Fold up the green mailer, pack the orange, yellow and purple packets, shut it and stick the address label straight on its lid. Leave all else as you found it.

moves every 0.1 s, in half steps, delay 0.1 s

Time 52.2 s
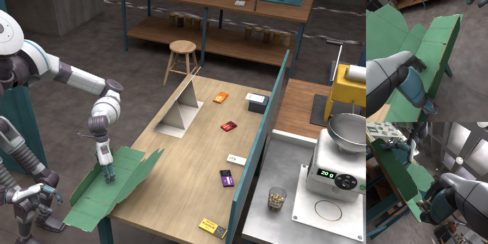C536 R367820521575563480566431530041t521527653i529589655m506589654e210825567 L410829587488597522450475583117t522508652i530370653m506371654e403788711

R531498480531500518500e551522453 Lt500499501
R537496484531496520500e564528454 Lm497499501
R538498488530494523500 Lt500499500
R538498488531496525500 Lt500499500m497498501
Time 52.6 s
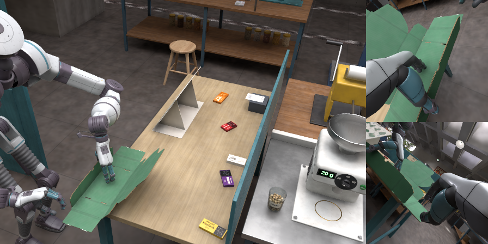C536 R374820517565576499575436515041t521527653i529589655m506589654e222830554 L410829587488597522450475583118t522508653i530370653m506371654e403788711

R538500488531496525500
R540500487532494522500
R539500485532494522500 Lm498497501
R538500488532494522500
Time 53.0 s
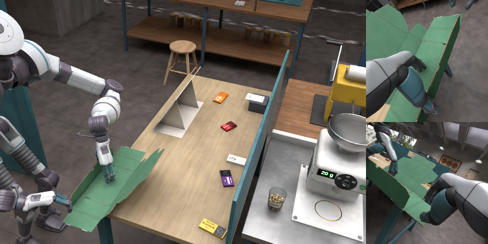C536 R381820516551584520585447505041t521527653i529589655m506589654e235832540 L410829587488597522450475583118t522508652i530370653m506371655e403788711

R538500488530494523500e565498441
R538502488530494523500
R540502487532496522500
R540504487533496524500 Lm498496501
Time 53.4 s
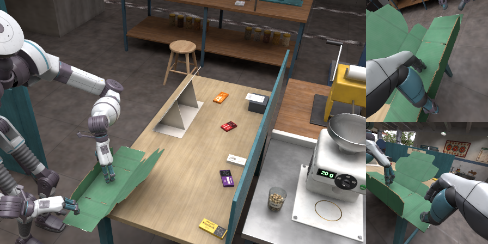C536 R388821514536584541592461498041t521527653i529589655m506589654e248831529 L410829587488597522450475583118t522508652i530370653m506371655e403788711

R539504485533494524500
R538504488532494522500
R538504488530496523500 Lt501500500m497496500
R538504488530496523500
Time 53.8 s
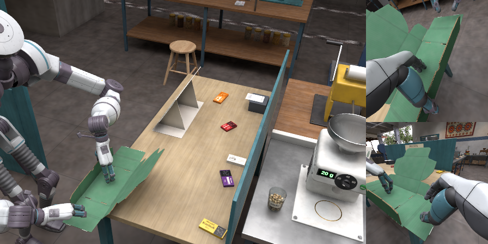C536 R393821513522578558597476495041t521527653i529589655m506589654e258829521 L410829587488597522450475583117t522508652i530370653m506371655e403788711

R540504487532494522500 Lm497495500
R540508487532494522500
R536506488527496520500 Lt499500500m498495500
R531506491523496517500
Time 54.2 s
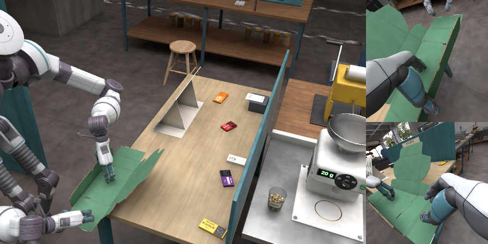C536 R400821511508565575600493496041t521527653i529589655m506589654e271826514 L410829587488597522450475583118t523508652i530370653m506371655e403788711

R519504495515498511500
R510504498507500506500
R504502499 Lm497494499
hold
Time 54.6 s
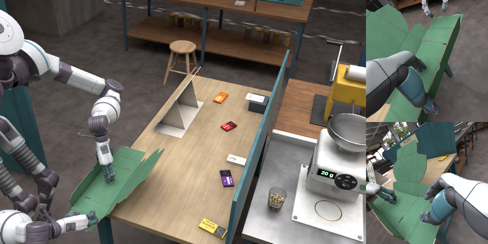C536 R403821511502558581600500497041t521527653i529589655m506589654e278824512 L410829587488597522450475583119t523509652i530370653m506370655e403788711

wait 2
Lt499499500
R504504499
Re507504506 Lm498494501
hold
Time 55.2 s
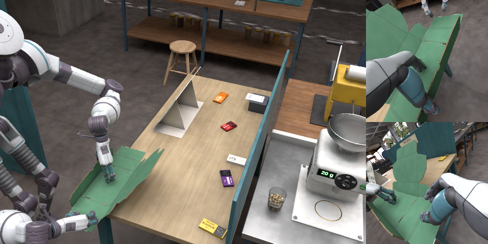C536 R403821511502559581600500497041t521527653i529589655m506589654e278824512 L410829588488597522450475583118t522508652i530370653m506370654e403788711

hold
R502502499
hold
hold
hold
Lm497494500
hold
hold
Lt499500500
Lm497493500
hold
hold
hold
hold
Lm498493499
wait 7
Lm497493500
hold
hold
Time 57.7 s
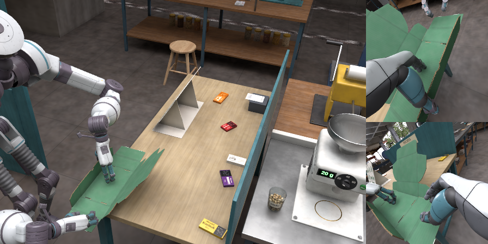C536 R403821511503559581600500497041t521527653i529589655m506589654e279825512 L410829588488597522450475583119t522509652i530370653m506370654e403788711

hold
R533504492499502503500
R565508486497506508500 Lm497493501
R594510482495508510500
R604512482493510511500 L504518505507500506500m498493500
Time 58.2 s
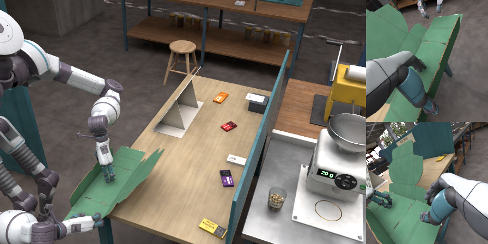C536 R411822509502560580600503495041t521527653i529589655m506589654e284823511 L410829588488597522450475583119t522509652i530370653m505370655e403788711

R610510480492510512500 L504518505
R608512480492512512500
R603512484495512508500
R591516491500510506500
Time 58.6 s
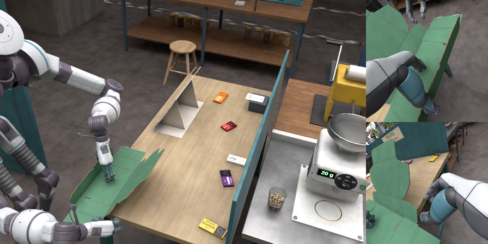C536 R433824505502563577599511488041t521527653i529589655m506589654e303817508 L410829588488597522451475583119t522509652i530370653m506370655e403788712

R567518509512510504500
R542522525523508500500
R513524534528508496500
R490520536526506494500 Lm498492499
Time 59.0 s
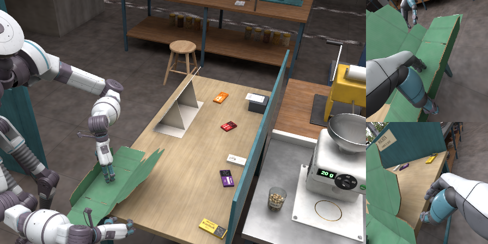C536 R445827509506552585598514484041t521527653i529589655m506589654e315816513 L410829588488597522451475583119t522509652i530370653m506370655e403788712

R466518541520500497500
R452510542514494497500
R452506548508484499500
R463504555504478500500
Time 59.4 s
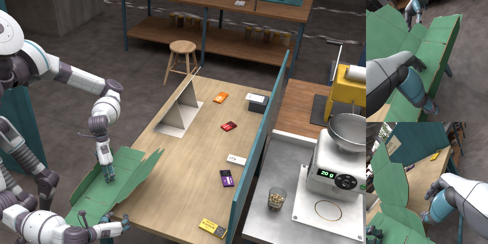C536 R437829516506543590598513487041t521527653i529589655m506589654e308821518 L410829588488597522451475583119t522509652i530370653m506370654e403788712

R479504564503480501500
R489506566
R494504564501506502500t501499500e473530542
R493502556501522502500t501498500
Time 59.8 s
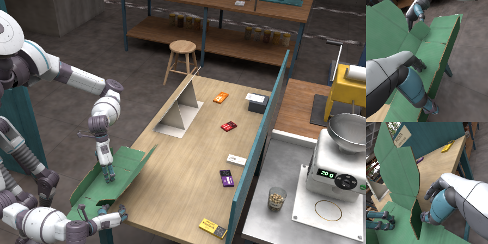C536 R432829531498542591599514496041t521527653i529589655m506589654e304826523 L410829588488597522451475583119t522509652i530370653m506370654e403788712

R495504553501528502500
R498504550501528502500t501499500
R510504543501520504500t502499500
R517504532501512504500
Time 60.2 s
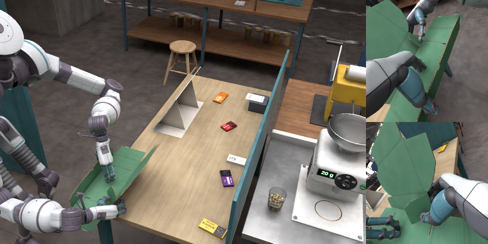C536 R431829540512542590597515480043t521526653i529589655m506589654e296831531 L410829588488597522451475583119t522509652i530370653m506370654e403788712

R513504512t501500500
R500504489t501501500 Lm497493500
R485502461499500496500
R473500435498500494500t500502500
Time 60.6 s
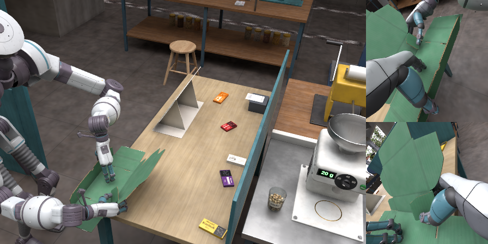C536 R433829541514542590596516477043t523525653i529589655m506589654e295833534 L410829588488597522451475583119t522509652i530370653m506369654e403788712

R470500415t499502500
R473498407
R477498410t499500500
R482498424
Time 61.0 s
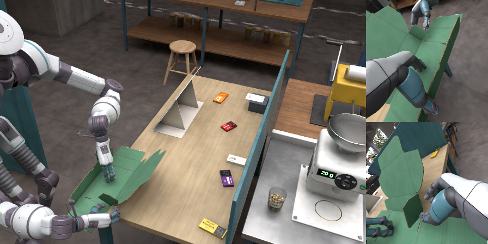C536 R426828524516542589596514477041t522527653i529589655m506589654e291831527 L410829588488597522451475583119t522509652i530370653m506370654e403788712

R490498452
hold
hold
Lt500499500
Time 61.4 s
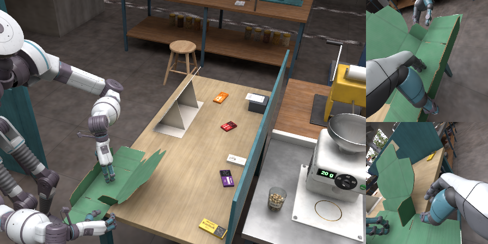C536 R424828516515542589596514477042t522527653i529589655m506589654e291828521 L410829588488597522451475583119t522509652i530370653m506370654e403788712

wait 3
Lt500499500
hold
Lt500499501
Lt500499501
Lt500498501
Lt499499500
Lt499500499
hold
Lt499499500
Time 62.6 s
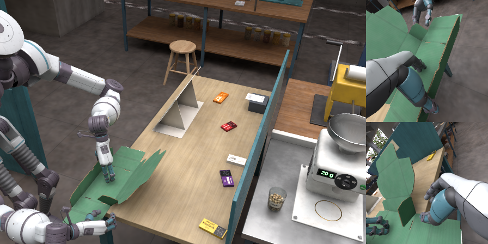C536 R424828516515542589596514477042t522527653i529589655m506589654e291828521 L410829588488597522451475583118t522508653i530370653m506370654e403788712

Lm498492499
hold
hold
hold
Lm498493500
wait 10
R470502490500502494500e471512513
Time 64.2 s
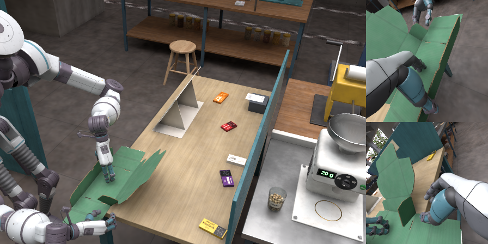C536 R424828516515542589596514477042t522527653i529589655m506589654e291828521 L410829588488597522451475583118t522508652i530370653m506370654e403788712

R436500484498506488500e436520522
R406500484496508484500e405524532
R396496492495508482500e395522538 Lt500500501
R391500511495506482500e389522551 Lm497493500
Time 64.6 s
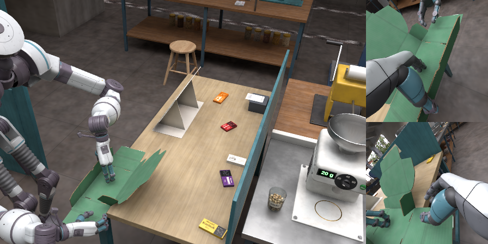C536 R411827514523543587596505472042t522527653i529589655m506589654e274833527 L410829588488597522451475583117t522508652i530370653m506370654e403788712

R391502529495504482500e391520563 Lt500499500
R393502541495502481500e393516573 Lt500499500
R392504543495500481500e397510578 Lt500500499
R392504543495500482500e401504583 Lt500499500
